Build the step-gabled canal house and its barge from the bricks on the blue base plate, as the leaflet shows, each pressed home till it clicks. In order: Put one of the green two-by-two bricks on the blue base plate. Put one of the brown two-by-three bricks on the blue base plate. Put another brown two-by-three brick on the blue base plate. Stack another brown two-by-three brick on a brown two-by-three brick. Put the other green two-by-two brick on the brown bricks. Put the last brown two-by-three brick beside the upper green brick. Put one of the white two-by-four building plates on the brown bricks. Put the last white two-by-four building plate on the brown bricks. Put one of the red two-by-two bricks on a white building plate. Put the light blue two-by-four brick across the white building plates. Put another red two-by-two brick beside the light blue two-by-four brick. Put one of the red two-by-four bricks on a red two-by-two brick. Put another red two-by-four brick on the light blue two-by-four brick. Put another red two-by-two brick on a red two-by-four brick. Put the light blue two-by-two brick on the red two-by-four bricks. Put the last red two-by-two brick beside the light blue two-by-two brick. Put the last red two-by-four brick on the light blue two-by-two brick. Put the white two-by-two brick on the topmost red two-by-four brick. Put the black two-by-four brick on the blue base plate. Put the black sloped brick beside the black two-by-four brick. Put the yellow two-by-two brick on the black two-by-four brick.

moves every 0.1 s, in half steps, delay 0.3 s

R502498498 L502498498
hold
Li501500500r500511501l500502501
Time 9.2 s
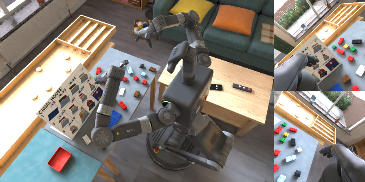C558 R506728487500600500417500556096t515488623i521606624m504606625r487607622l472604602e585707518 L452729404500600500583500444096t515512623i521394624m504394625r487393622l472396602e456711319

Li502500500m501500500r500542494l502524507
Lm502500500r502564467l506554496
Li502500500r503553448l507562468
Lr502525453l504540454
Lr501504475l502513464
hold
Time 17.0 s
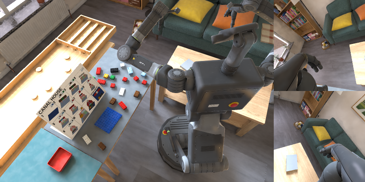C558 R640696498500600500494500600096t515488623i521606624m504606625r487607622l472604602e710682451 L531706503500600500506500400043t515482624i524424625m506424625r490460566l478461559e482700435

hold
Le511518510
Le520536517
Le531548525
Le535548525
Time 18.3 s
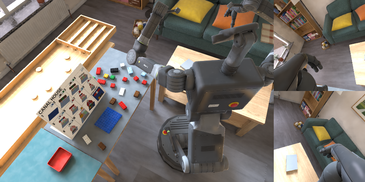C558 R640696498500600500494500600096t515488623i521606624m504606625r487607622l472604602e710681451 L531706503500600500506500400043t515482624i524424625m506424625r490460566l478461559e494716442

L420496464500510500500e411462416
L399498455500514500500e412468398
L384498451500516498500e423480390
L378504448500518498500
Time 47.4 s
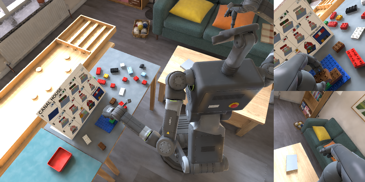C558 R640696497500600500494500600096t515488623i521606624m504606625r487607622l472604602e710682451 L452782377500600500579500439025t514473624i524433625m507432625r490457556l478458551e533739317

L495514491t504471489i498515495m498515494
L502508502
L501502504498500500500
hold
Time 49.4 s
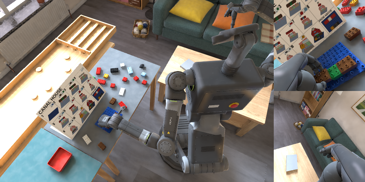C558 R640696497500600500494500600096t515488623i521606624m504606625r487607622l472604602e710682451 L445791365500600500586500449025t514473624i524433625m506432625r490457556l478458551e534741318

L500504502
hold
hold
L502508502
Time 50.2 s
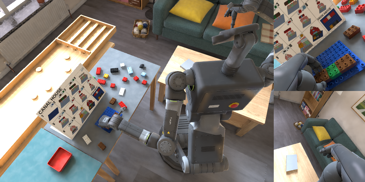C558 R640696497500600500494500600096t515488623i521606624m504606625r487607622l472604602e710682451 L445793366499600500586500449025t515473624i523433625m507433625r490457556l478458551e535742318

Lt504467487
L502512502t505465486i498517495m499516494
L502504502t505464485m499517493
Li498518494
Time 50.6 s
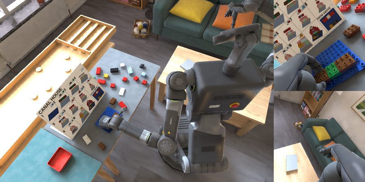C558 R641696497499600500494500600096t515488623i521606624m504606625r487607622l472604602e710682451 L445794366499600500586501449025t514474624i523433625m507433624r490457556l478458551e535743319

L502504502
Lt505465485i498517494
hold
Lt503473491i498513496m499513495
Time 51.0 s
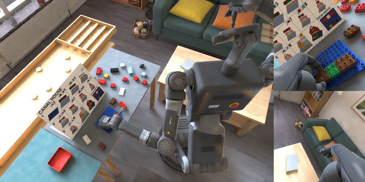C558 R640696497500600500494500600096t515488623i521606624m504606625r487607622l472604602e710682451 L445794366500600500586500449025t514473624i524433625m506433625r490457556l478458551e535743319

L502502502t501491498i499504499m500504499
L500500502t500501500i500499500m500499500
Lt500501500
L502496502t500501500i500498500m500498500
L503482508t500501500i500498500m500498500
L501466518t500506500i500494500m500494500r500501501l500501501
L502456545t501508500i500493500m500493500r500501502l500500503
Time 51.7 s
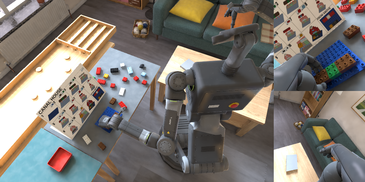C558 R640696497500600500494500600096t515488623i521606624m504606625r487607622l472604602e710682451 L445794366500600500586500449030t514476624i523432625m506431625r490457556l478458551e534743319

L504460571500498500500t501506500i500495500m500495500r500502506l500501503
L504472598t501502500r500501504l501502506
L506482610500498500500r500501507
L507490616r500501505l500500503e453544556
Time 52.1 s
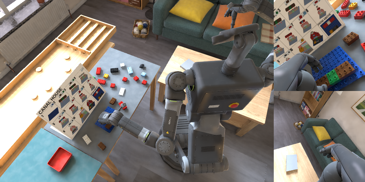C558 R640696497500600500494500600096t515488623i521606624m504606625r487607622l472604602e710682451 L445789370500600500586500450039t514480624i523426625m506426625r490458557l478459552e533742318

L508498614500498500500l500500502
L507504606
L504506596r500500501
L503514573l501500501
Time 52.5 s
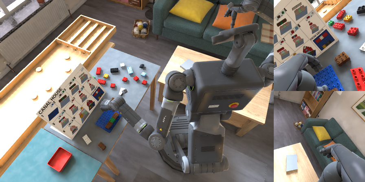C558 R640696498500600500494500600096t515488623i521606624m504606625r487607622l472604602e710682451 L446785394500600500587500451043t515483624i523424625m506424625r490460565l478460558e524749327

L505518551500498500500
L504512527
hold
hold
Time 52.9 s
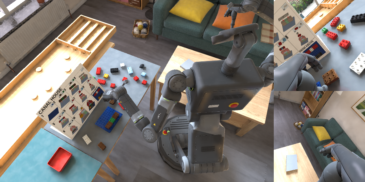C558 R640696498500600500494500600096t515488623i521606624m504606625r487607622l472604602e710682451 L447787411500600500587500451043t515482624i523424625m506424625r490460566l478461559e516756339

hold
L500500500
hold
L500510500
L500522500
L500530502
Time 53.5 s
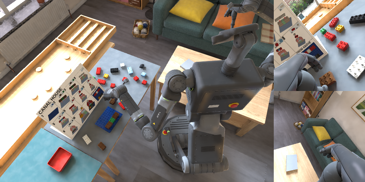C558 R640696497500600500494500600096t515488623i521606624m504606625r487607622l472604602e710682451 L448788413500600500588500452043t515482624i523424625m506424625r490460566l479461559e516757341

L500528502
L500522502
L502516500
hold
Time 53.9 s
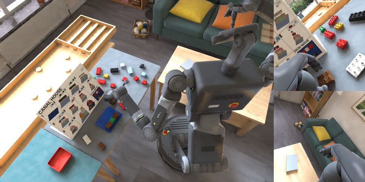C558 R640696497500600500494500600096t515488623i521606624m504606625r487607622l472604602e710682451 L447792413500600500588500452043t515482624i523424625m506424625r490460566l479461559e517758341

hold
hold
L500500502t500495500i500505500m500505500
L500502502t500489500i500510500m500511500
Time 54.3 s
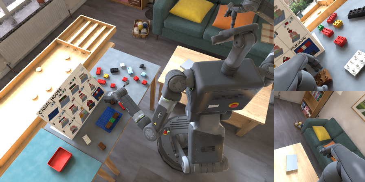C558 R640696498500600500494500600096t515488623i521606624m504606625r487607622l472604602e710682451 L447796413500600500588500452043t515482624i523424625m506424625r490460566l479461559e519759342

Lt500489500i500511500m500511500
Lt500497500i500501500m500501500
Lt501484496i499506498m499505497r500500498l500500499
L500496498t503469488i498513496m499513494r500500497l500500497
L500480488t505461482i498520493m499519491
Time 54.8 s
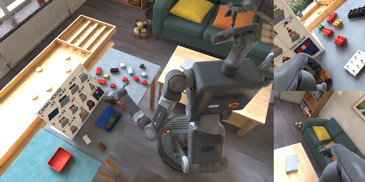C558 R640696497500600500494500600096t515488623i521606624m504606625r487607622l472604602e710682451 L447796413500600500588500452029t515476624i523432625m507432625r490460566l479461559e519759342

L500462472t505463483r500500497
L497454437t504463483i498522492m499521491r500500497l501499498
L496458404500502500500l501499498
L493468382r500500497l501499498
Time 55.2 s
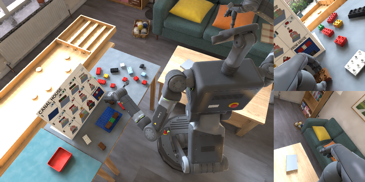C558 R640696498500600500494500600096t515488623i521606624m504606625r487607622l472604602e710682451 L447795412500600500588500452025t515472623i523431625m506432624r490460564l478460557e519758341

L492478374500504500500i497521493m500520492l500500498
L492486374t504464483m500519492r500499497l500500498
L493492382500502500500
L496496404t504465485i499520494m500518493r500499498l500499498
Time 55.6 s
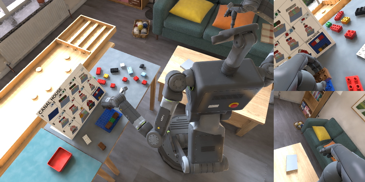C558 R640696497500600500494500600096t515488623i521606624m504606625r487607622l472604602e710682451 L446787395500600500587500451025t515472624i524432625m505432624r490460561l479460555e523750329

L496500433
L497506463t503466486r500499498
L499510490t503467486i497519494l500499499
L502508502t503468487i497518494m498517493r500499499
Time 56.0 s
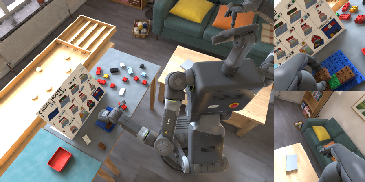C558 R640696497500600500494500600096t515488623i521606624m504606625r487607622l472604602e710682451 L445785370500600500586500450025t515472624i523432625m506432625r490459558l478459552e532740317

Lt503469488i498517495r500498499
Lt503470488i498516495m499516494
hold
Lt503471489
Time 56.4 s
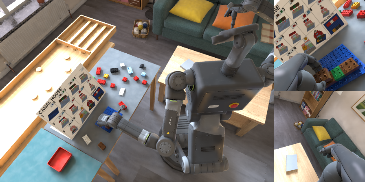C558 R640696497500600500494500600096t515488623i521606624m504606625r487607622l472604602e710682451 L444787366500600500586500450025t515472624i523432625m507432625r490458556l478458551e533739316

L504500501500502500500
L506502501
L506506503500502500500
L501508504
L500508502
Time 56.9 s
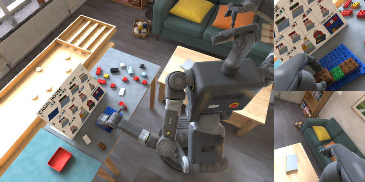C558 R640696497500600500494500600096t515488623i521606624m504606625r487607622l472604602e710682451 L445787366500600500586500449026t515473624i523432625m507432625r490457556l478458551e533739316

L500506500t503470488
L502504500
hold
Lt504469488i499517495
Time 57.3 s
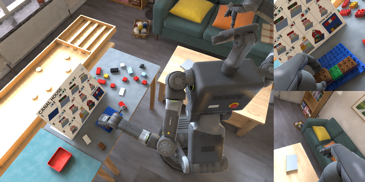C558 R640696497500600500494500600096t515488623i521606624m504606625r487607622l472604602e710682451 L445789366500600500586500449026t515473624i523432625m507432625r490457556l478458551e534740317

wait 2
L500508502
L500514502
L502522502
L500528500
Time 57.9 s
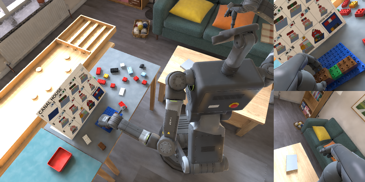C558 R640696497500600500494500600096t515488623i521606624m504606625r487607622l472604602e710682451 L445789366500600500586500449025t515473624i524432625m507432625r490457556l478458551e534740317

L500526500
hold
L500512500t504467487m499516494
L502504500
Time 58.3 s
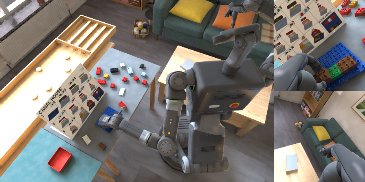C558 R641696497499600500494500600096t515488623i521606624m504606625r487607622l472604602e710682451 L445790366499600501586501449025t515473624i524433625m507433625r490457556l478458551e534741317

L502504502t504466486
L502504502
hold
hold
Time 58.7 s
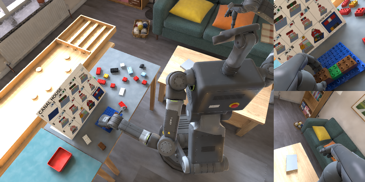C558 R640696497500600500494500600096t515488623i521606624m504606625r487607622l472604602e710682451 L445790366499600500586501449025t515473624i524432625m507432625r490457556l478458551e534740317

L500502502t503474491i498513496m499513495
L500500502t501491498i499504499m500504499
Lt500501500i500499500m500499500
L500496500t500501500i500499500m500499500
L502478502t500501500i500498500m500498500
L501454506t500502500i500498500m500498500e498498500
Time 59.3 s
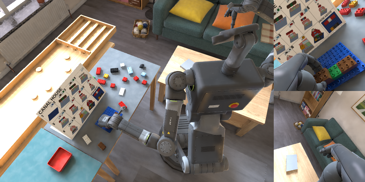C558 R640696497500600500494500600096t515488623i521606624m504606625r487607622l472604602e710682451 L445790366500600500586500449027t515474624i524432625m507432625r490457556l478458551e534740317

L499426520t500506500i500494500m500494500r500501501l500501501e489504506
L498416540498500502500t500508500i500494500m500494500r500501502l500500503e471500506
L495426576495498503500t500506500i500496500m500496500r500502506l500501504e448512521
L495448604493496503500r500501504l501502506e435536547
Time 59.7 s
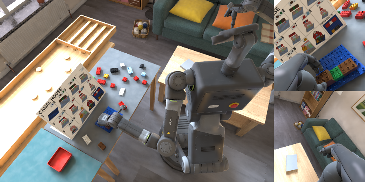C558 R640696497500600500494500600096t515488623i521606624m504606625r487607622l472604602e710682451 L445784366500600500586500449032t515476624i524429625m507429625r490457556l478458551e534740316

L494468624492496503500r500502507e422542563
L492486626491496505500l500501502
L493494630491496505500r500501504l500500502
L493498628491494505500t500499500
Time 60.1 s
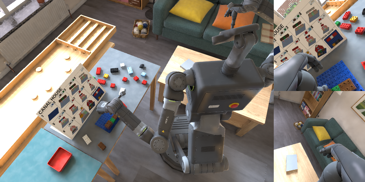C558 R640696497500600500494500600096t515488623i521606624m504606625r487607622l472604602e710682451 L444771382498600497587501450043t515483624i524424625m507424625r490459561l478460556e525743322

L493498630489494506500r500500501
L493498628489496506500
L491498630489496504500l501501501
L487498630489496504500e418480607
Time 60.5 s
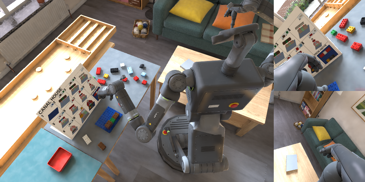C558 R640696497500600500494500600096t515488623i521606624m504606625r487607622l472604602e710682451 L442770408495599490589500454043t515483624i524424625m507424625r490460565l478460559e507748336

L481498629491494505500e423472612
L476498626491494505500
L464498620491496505500
L451496612491496505500
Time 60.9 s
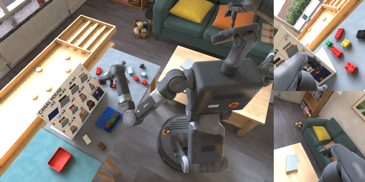C558 R640696498500600500494500600096t515488623i521606624m504606625r487607622l472604602e710681451 L440770435492598482590500456043t515482624i524424625m507424625r490460566l479461560e490747358

L428498591491496505500
L407500569493496505500
L393512541493498503500
L394530521495498503500
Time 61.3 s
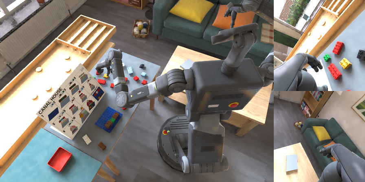C558 R640696498500600500494500600096t515488623i521606624m504606625r487607622l472604602e710682451 L431770458490596474592499461043t515482624i524424625m507424625r490460566l479461560e478740382

L412556507497500504500
L445578506497500504500
L475580504
L495564503
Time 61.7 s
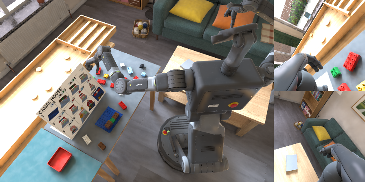C558 R640696498500600500494500600096t515488623i521606624m504606625r487607622l472604602e710682451 L408774465488594468593499464043t515482624i524424625m507424625r490460566l479461560e476733402

L504538501
L506514501502502500500
hold
hold
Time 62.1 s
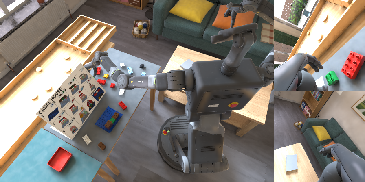C558 R640696498500600500494500600096t515488623i521606624m504606625r487607622l472604602e710682451 L403788466488594467593500464043t515482624i524424625m507424625r490460566l479461560e479733410

hold
hold
L504498499
L505498497
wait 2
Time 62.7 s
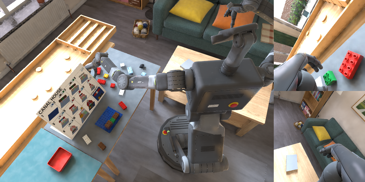C558 R640696498500600500494500600096t515488623i521606624m504606625r487607622l472604602e710682451 L403789466487594468593500464043t515482624i524424625m507424625r490460566l479461560e480734410

hold
L500508498
L498518498
L498524498
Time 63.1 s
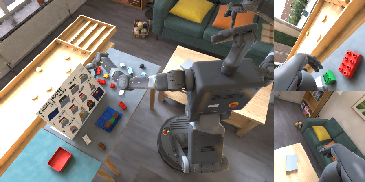C558 R640696498500600500494500600096t515488623i521606624m504606625r487607622l472604602e710682451 L403789466487594468593500463043t515482624i524424625m507424625r490460566l479461560e480734410

L500524498
L502520498
L502514500
hold
